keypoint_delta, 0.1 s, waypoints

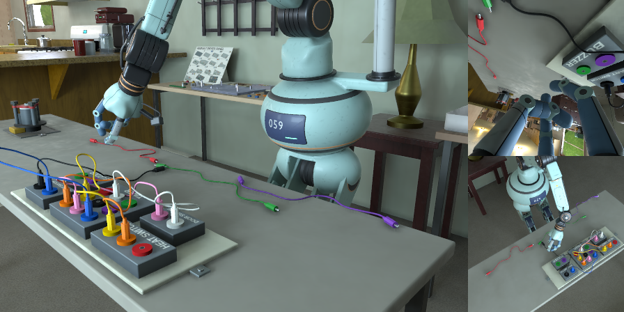R -309 236 991, -50 80 34, -65 -9 -75, 23, tips 0 28 103, 14 7 147, -13 7 146. Base. Camera 1068, 0 28 96, 100 1 0

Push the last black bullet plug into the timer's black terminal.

R501510492549494534533510537t500500499i500500500m500500501 B500500500
